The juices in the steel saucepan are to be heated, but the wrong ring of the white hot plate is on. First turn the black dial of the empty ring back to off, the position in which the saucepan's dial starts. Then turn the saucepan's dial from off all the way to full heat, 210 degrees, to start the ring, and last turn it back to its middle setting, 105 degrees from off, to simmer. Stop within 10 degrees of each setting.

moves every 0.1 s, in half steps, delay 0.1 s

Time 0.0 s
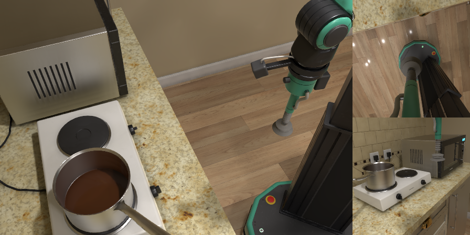C549 R558652371498600500479499598040e625545394

hold
R498500500
R490504504500504502500
R475508510501510506500
R460512517502518510500
R445518523500524514500
R430522530501528518500
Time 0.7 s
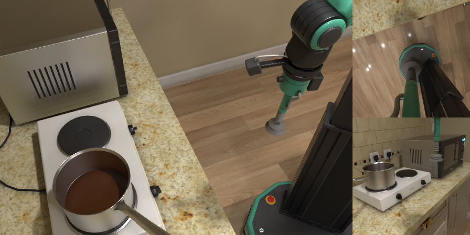C549 R553653373494600501487498599040e622546394

R417526536501534520500
R408530544498538525500
R401534551497542529500
R396534556493546532500
R391536561490548534500
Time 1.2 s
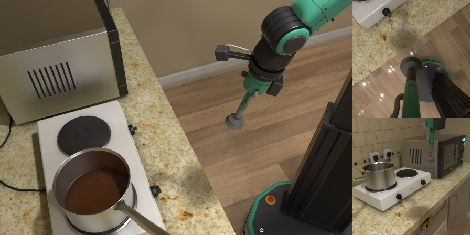C549 R531661383476597505520500598040e611550394

R389538565486548535500
R392540567480546536500
R398540568476546537500
R406542569470546538500
R416544565466542536500
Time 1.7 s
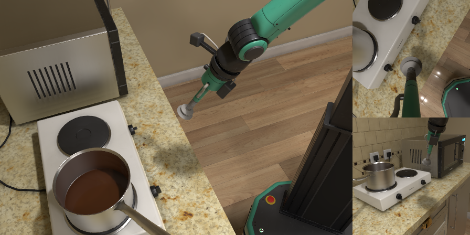C549 R502671400451587506556526579040e595559399

R427542561461538533500
R437540557456534530500
R450540551452532528500
R463540543449528525500
R476540537447526521500
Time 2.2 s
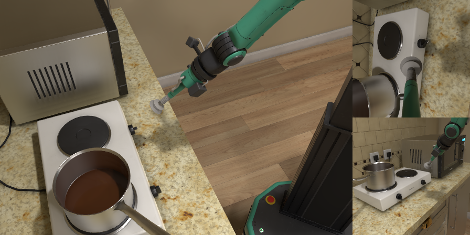C549 R483684415430572497565565539040e581573410

R487538529446522519500
R498536523448518515500
R505530517451514512500
R510526512455512510500
R513522508457510507500
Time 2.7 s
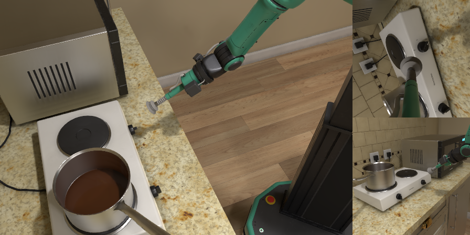C549 R479694423419555480558581490040e575588424

R515518504462508504500
R514514502468504503500
R512510502476504502500
R510506500482502501500
R506502499490502502500
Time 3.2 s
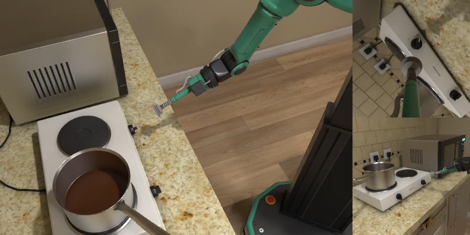C549 R483699425416544469553575461040e574598431

R504502497496500501500
hold
hold
hold
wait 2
R504496497
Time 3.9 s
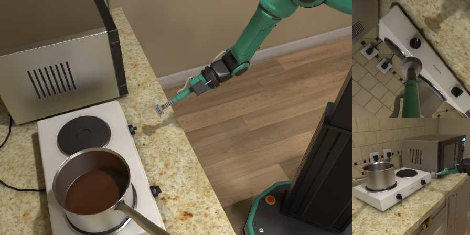C549 R483699425415542467553573457040e574599433

hold
hold
hold
R493516497496504499500
R484534499489506496500
R473548498483508493500
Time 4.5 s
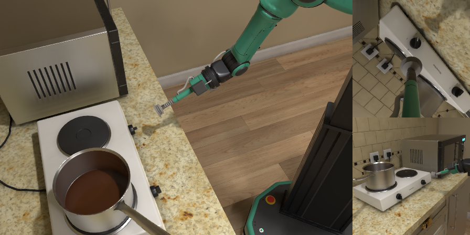C549 R483700425415542468553572456040e574600433

R463554498481512493500
R454554492478514491500
R449544488481512493500
R446526483489508496500
R448516480
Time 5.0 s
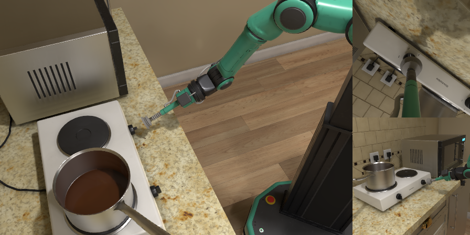C549 R472713424415542468553559439040e569617431

R457512483
R472516489
R480512491
R485508492504498501500
R491504493522490509500
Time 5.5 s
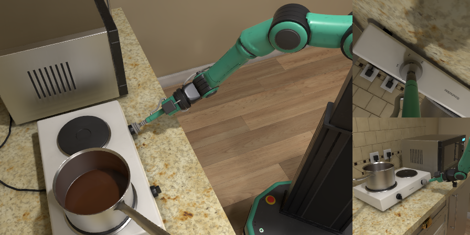C549 R462718421415543468552557437040e567627427

R495502495541480515500
R497500496565468524500
R499500496582458531500
R499500496591454533500
R498500498591454533500
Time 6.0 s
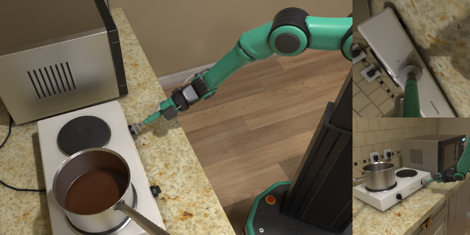C549 R461718420415542468549585481040e567628426

R498498498593454533500
R498498498593454533500
R496496499593452535500
R496496499591452533500
R496496499591454533500
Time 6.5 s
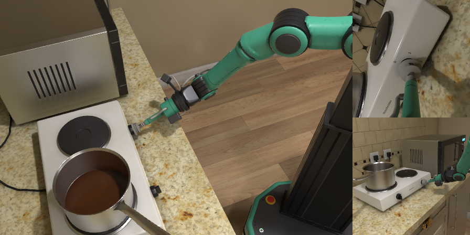C549 R461719420415542468512573567040e568629426

R496494499593454535500
R496494499593452535500
R496494499588454532500
R496494499571464527500
R496494499550474520500
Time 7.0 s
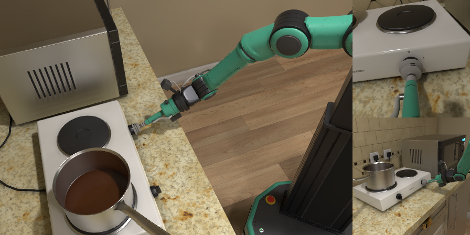C549 R461719420415542468464498593040e568630426

R495494497528486509500
R495494497
hold
hold
R512482502
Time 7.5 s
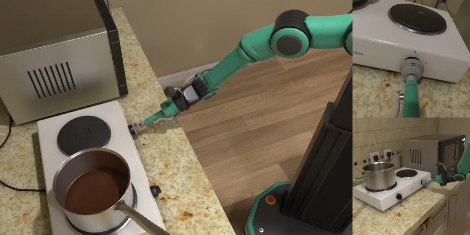C549 R461719420415543469455473585040e569630426

R530474509
R541474513
R549484514
R559488502496502499500
R566486485487506496500e524466500
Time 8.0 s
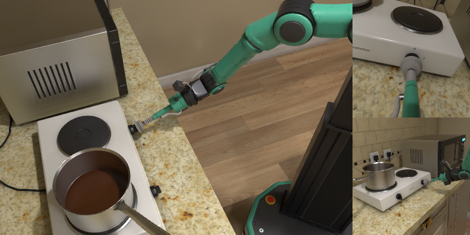C549 R469715423415542469455473585040e570621428

R568488456481508493500
R564490433478510491500e519466466
R557496415476510492500
R550496409476510492500
R545498407476512492500
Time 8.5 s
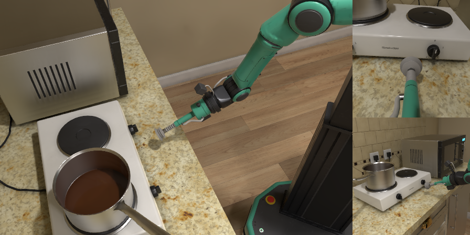C549 R486713411415542469461490592040e575611423

R541498408478512491500
R541498406476510492500
R539498404476510492500
R534500413478510491500
R528498424483508495500
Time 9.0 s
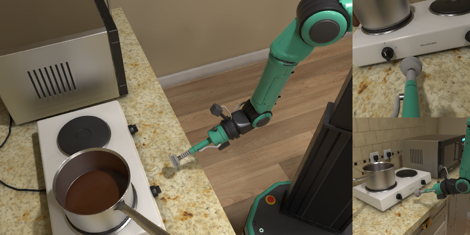C549 R497712386415543468471513595040e575606406

R523500443487506496500
R514498461489504498500
R509498478493502497500
hold
R502500498500500500500
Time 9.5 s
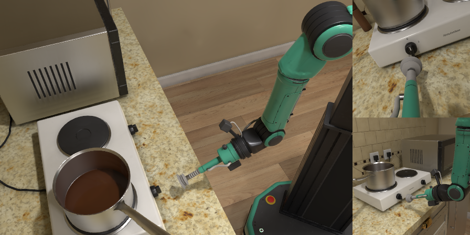C549 R502712372415542468477525594040e576605396

R500500500
hold
R490502500
R475506496
R458510493
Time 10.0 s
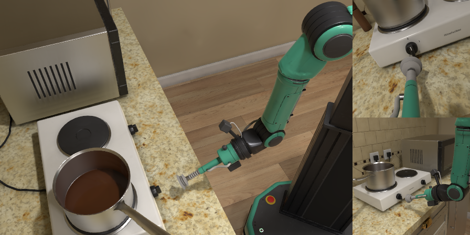C549 R501712372415542468477525594040e576606396

R445510489
R443512485
R444510481
R455512483
R467514487
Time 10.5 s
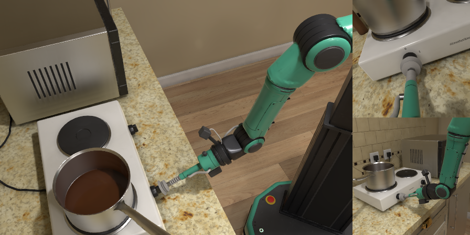C549 R488716369415542468477525594040e573612394

R476512492
R483508493
R487504494485508494500
R491502497465518488500
R496500499442530479500
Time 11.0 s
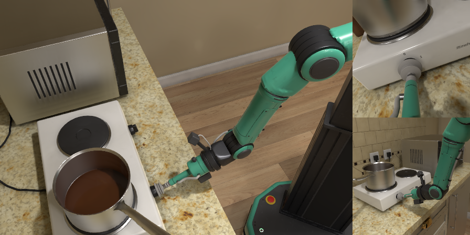C549 R482719367415542468480530593040e571617392

R498500498422540471500
R497500496411546466500
R495500497409546467500
R497500496409548467500
R498498498409548467500
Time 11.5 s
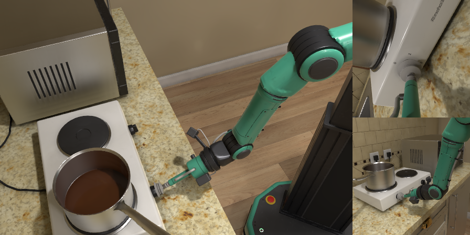C549 R482719367415542468522582552040e571617392

R497498496409546467500
R495498497407546467500
R495498497407548467500
R498498498409548467500
R497498496407546467500
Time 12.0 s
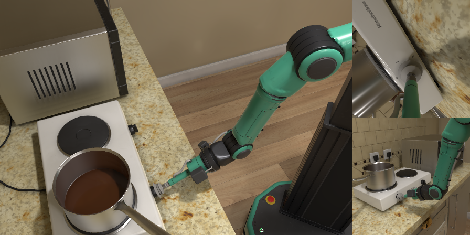C549 R482719367415542468552577463040e570617392

R495498497409546467500
R495498497407546467500
R495496497407548467500
R495496497409548467500
R495496497409546467500
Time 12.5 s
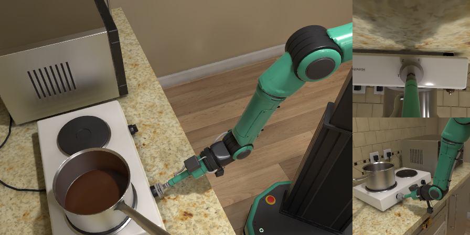C549 R482719367415542468535501406040e569617392

R495496497407546467500
R495496497407546467500
R495496497422540472500
R495496497444530479500
R495496497467516487500
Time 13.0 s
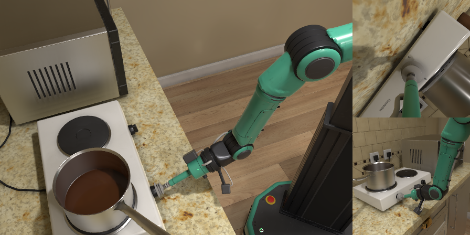C549 R482719367415542469489427432040e569616392

hold
R496498499496502501500
hold
hold
R496498499519490507500
